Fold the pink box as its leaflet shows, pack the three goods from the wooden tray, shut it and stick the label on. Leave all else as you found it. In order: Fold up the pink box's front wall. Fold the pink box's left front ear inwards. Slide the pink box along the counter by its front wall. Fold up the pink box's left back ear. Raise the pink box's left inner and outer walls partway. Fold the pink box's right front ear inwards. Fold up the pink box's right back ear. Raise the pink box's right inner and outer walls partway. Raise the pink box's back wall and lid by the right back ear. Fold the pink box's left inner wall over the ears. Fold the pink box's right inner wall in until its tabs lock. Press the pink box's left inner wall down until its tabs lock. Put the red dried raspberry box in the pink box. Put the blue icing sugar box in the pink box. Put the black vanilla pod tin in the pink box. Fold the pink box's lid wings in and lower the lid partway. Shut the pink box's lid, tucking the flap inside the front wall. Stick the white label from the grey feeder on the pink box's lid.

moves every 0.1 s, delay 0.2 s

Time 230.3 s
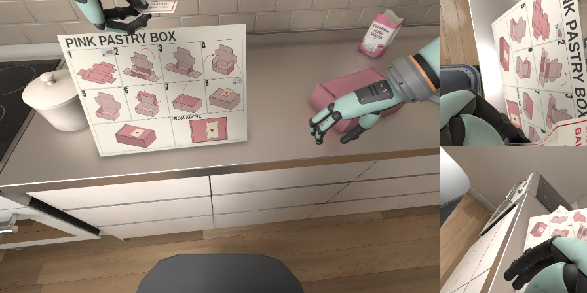C555 R552573308500600500400500508032t513517605i518562606m503561605e624560268 L469534340561544566533410529000t512468604i518460605m503457606e389509282 E500549

B497428533
B497428532
B497429532
B497431532
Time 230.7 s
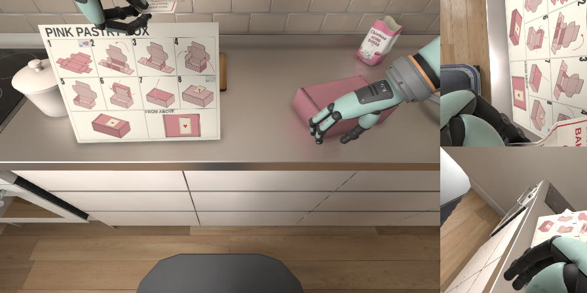C555 R552573308500600500400500508032t513517605i518562606m503561605e624560268 L469534340561544566534410529000t512468604i518460605m503457606e389509282 E500549

B497432531
B497434530
B498436529
B498439527
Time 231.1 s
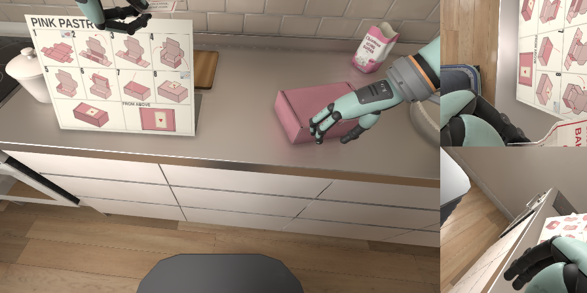C555 R552573308500600500400500508032t513517605i518562606m503561605e624560268 L469534340561544566534410529000t512468604i518460605m503457606e389509282 E500549

B497442526
B497446525
B498450523
B498454521
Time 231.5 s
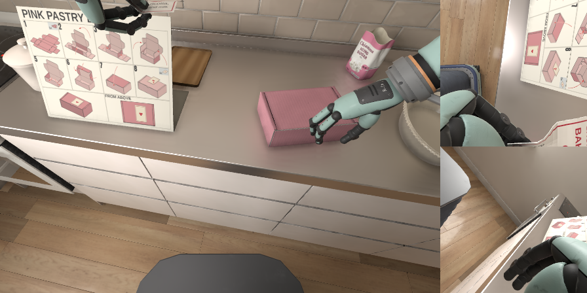C555 R551573307500600500400500508032t513517605i518562606m503561605e624560268 L469535340561544566534410529000t512468604i518460605m503457606e389509282 E500549

B498458519
B498462517
B498467515
B498472513
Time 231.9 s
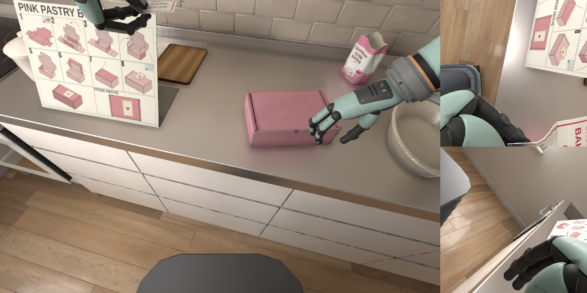C555 R551573307500600500400500508032t513517605i518562606m503561605e625560268 L469534340561544566534410529000t512468604i518460605m503457606e390509281 E500549

B498477511
B499483508
B499488505
B500493503
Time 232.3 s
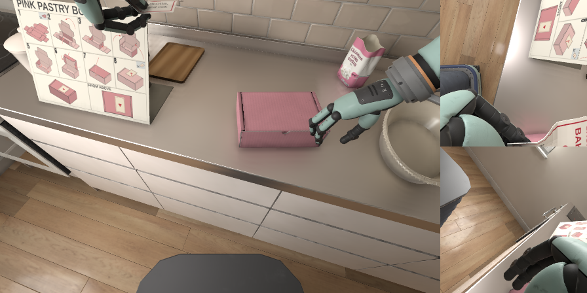C555 R551573307500600500400500508032t513517605i518562606m503561605e625560269 L469534340561544566534410529000t512468604i518460605m503457606e391509281 E500549

hold
hold
hold
hold
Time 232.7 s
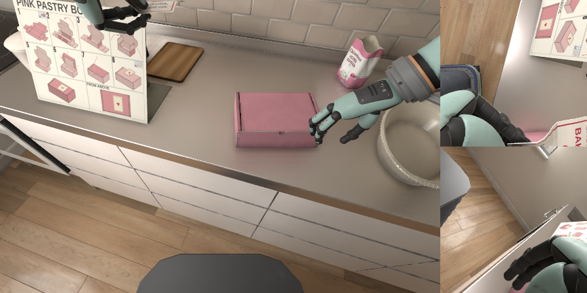C555 R551573307500600500400500508032t513517605i518562606m503561605e626560269 L469535340561544566534410529000t512468604i518460605m503457606e392509280 E500549

Lt503492497m500502498
hold
hold
hold
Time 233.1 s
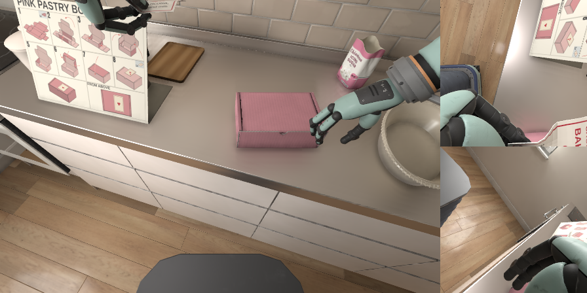C555 R552573307500600500400500508032t513517605i518562606m503561605e627560269 L469534340561544566534410529000t513468604i518460605m503458605e392509280 E500549

hold
R503502517501500500500 L521511499500499501500
R507506535502499500500 L543524498
R509508543502499500500 L552528500500499502500t503491497i499508497m500501500
